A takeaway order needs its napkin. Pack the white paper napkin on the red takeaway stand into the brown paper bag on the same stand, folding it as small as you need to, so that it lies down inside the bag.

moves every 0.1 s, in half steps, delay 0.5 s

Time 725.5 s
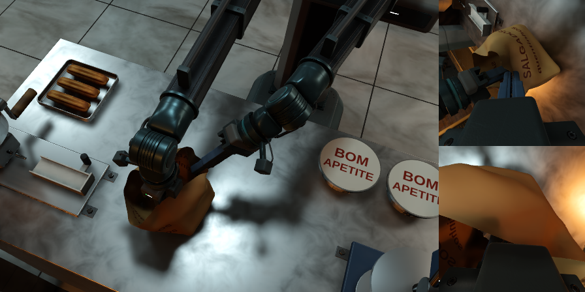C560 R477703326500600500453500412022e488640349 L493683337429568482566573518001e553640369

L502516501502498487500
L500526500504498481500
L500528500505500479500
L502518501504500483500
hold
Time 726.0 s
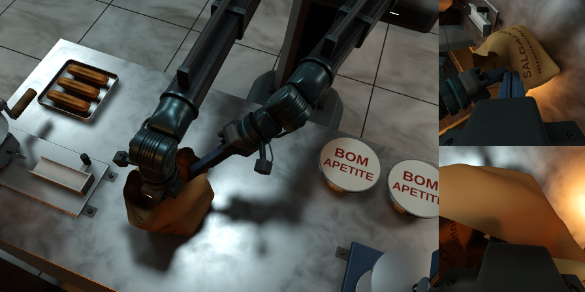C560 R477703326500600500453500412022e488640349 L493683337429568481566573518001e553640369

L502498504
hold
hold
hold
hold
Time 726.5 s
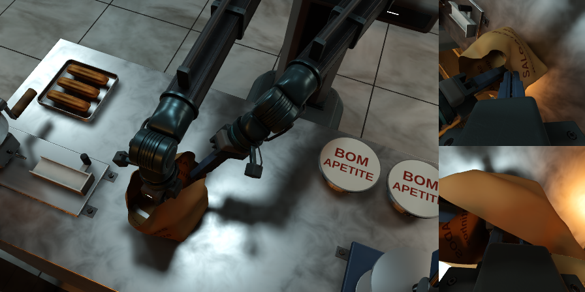C560 R477703326500600500453500412022e488640349 L493690337440578483575562520001e547640367

hold
hold
hold
hold
hold
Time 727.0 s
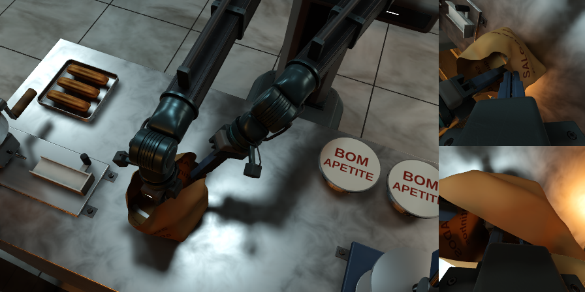C560 R477703326500600500453500412022e488640349 L493690337440579483576562521001e546640368

hold
hold
hold
hold
hold
hold
L502496501500500500521
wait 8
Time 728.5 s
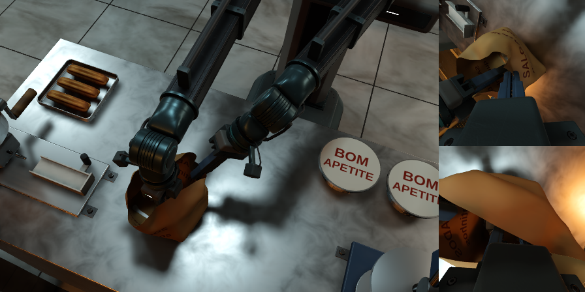C560 R477703326500600500453500412022e488640349 L493690337440579484576562521008e546640368

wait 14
L503494502499500502500
L509484504497500508500
L515474506497500515500
L522468508495500518500
L523468506495500518503
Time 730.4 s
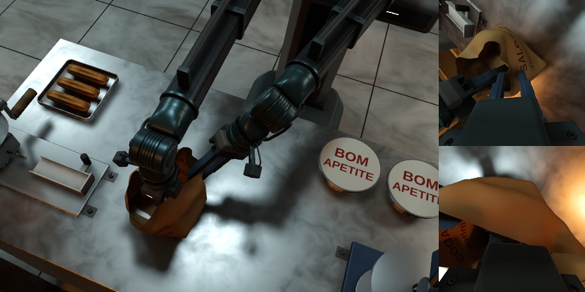C560 R477703326500600500453500412022e488640349 L493690337441579483576562521022e546640368

L523466506495500518500
L520466506495500518500
L522464508495500518500
L522464508496502517500
L526476508498502511500
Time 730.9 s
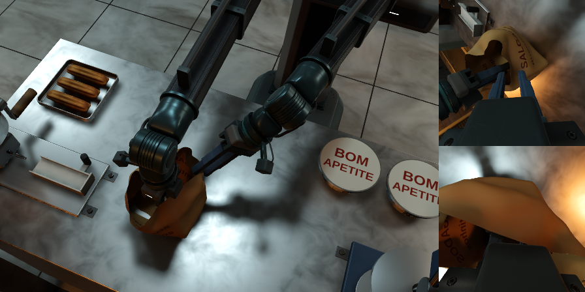C560 R477703326500600500453500412022e488640349 L496685338433572481569570519022e552640370

L532488510499500504500
L543494512
L552496516
L556496517
L555496516
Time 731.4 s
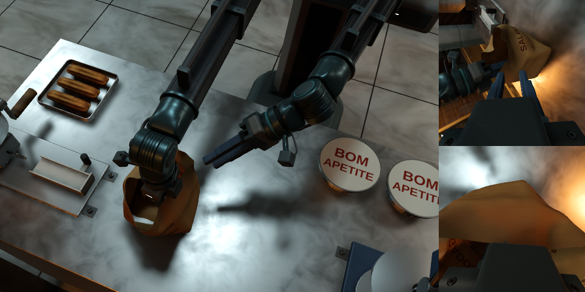C560 R477703326500600500453500412022e488640349 L502678339422559479557580515025e564640374

L547496513
L536498511
L520498506
L508496503
hold
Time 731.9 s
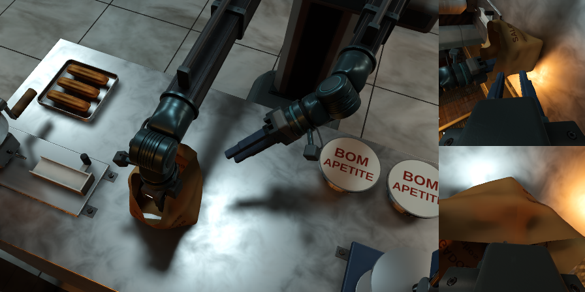C560 R477703326500600500453500412022e488640349 L514677343422558479556581515025e575640377

hold
hold
hold
hold
hold
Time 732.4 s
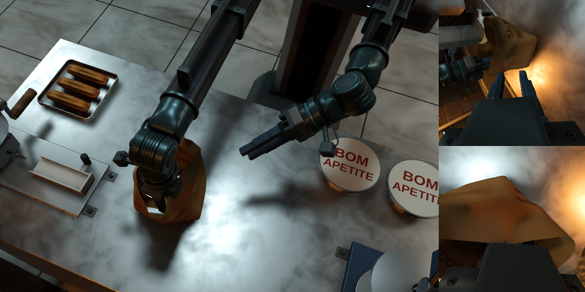C560 R477703326500600500453500412022e488640349 L520677344422559479557581515025e581640380

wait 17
R501494496
R496494488497500501500
R494496477496500502500
R493496471494500501500
R493496468494500501500
R491494467493500503500
R491494467493500503500
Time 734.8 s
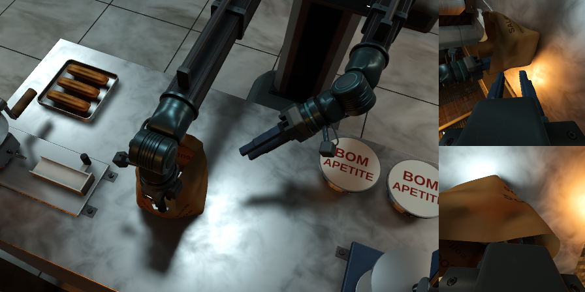C560 R476703325500600500453500412022e488640349 L520677344422559479557581515025e581640380

R493494468
R495494475496500502500
R499494484
R501494506500500500500
R506496523504500498500
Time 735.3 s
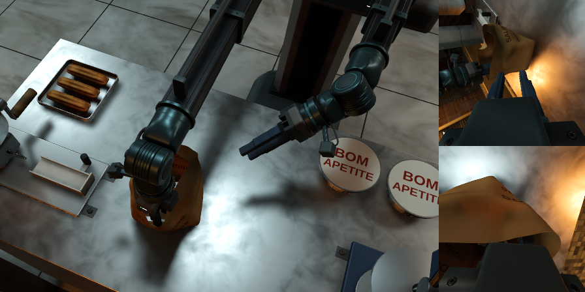C560 R474703317498600495453494412022e486640344 L520677344422559479557581515025e581640380

R510496538507500497500
R513496545508500496500
R510496541507500497500
R508496535507500497500
R505496521
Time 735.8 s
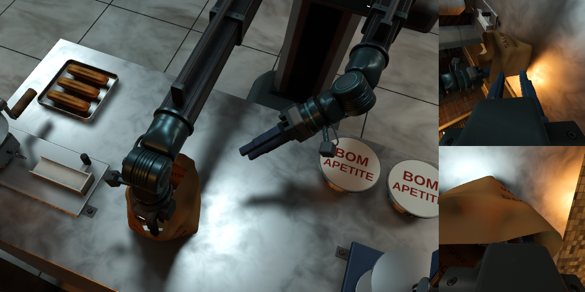C560 R473703313497600493453493412022e486640340 L520677344422559479557581515025e581640380

hold
hold
R502496501
hold
hold
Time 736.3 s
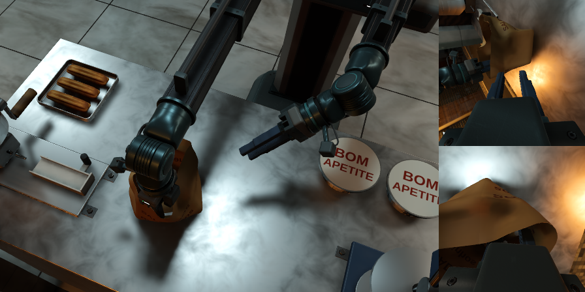C560 R476703323500600500453500412022e487640346 L520677344422559479557581515025e581640380

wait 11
R501496503500504500540
R501496503500510500540
R501496506500516500540
R503496507500522500540
R502496508500528500534
R500496510500530500500
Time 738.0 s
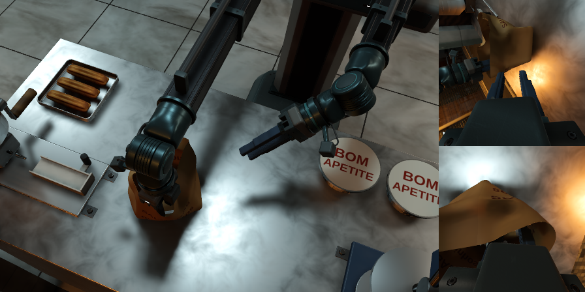C560 R476703323500600500453500412022e487640346 L520677344422559479557581515025e581640380

R500496510500532500500
R502496508500532500500
R502496508502534501500
R500496510502534501500
R502496511500532500500
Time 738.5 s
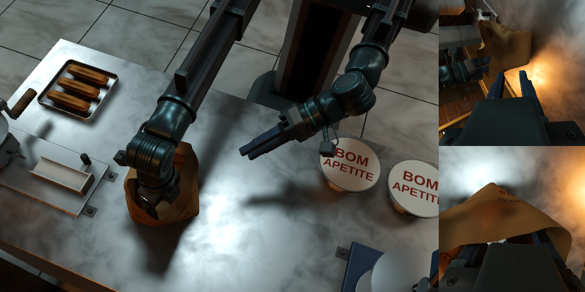C560 R476703324500600500439500421067e487640347 L520677344422559479557581515025e581640380

R502496511500532500500
R502496508500532500500
R502496508499532502500
R502496508499528502500
R502496508500524500500
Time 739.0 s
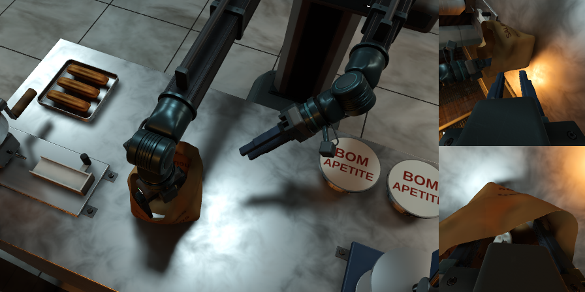C560 R476703326500600501418500442075e487640349 L520677344422559479557581515025e581640380

R501496506500518500500
R499496504500514500500
hold
hold
hold
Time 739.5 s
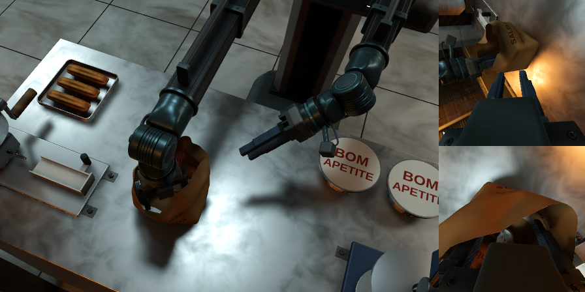C560 R476703328500600500405500468075e487640351 L520677344422559479557581515025e581640380

hold
hold
hold
hold
hold
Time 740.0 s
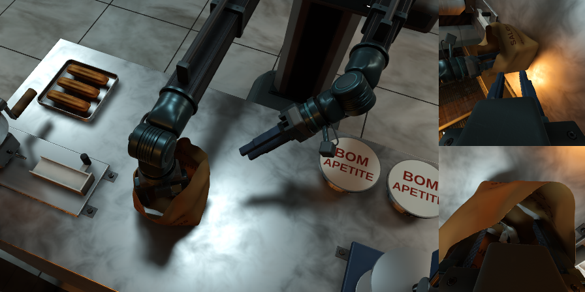C560 R476703329500600500403500478075e487640352 L520677344422559479557581515025e581640380

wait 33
L501498503503498499537
L499502502507494500500
L498504503511492498500
L498506503514490497500
L495506504518488498500
L495508504520484499500
L494510505524480497500
L494512505527478497500
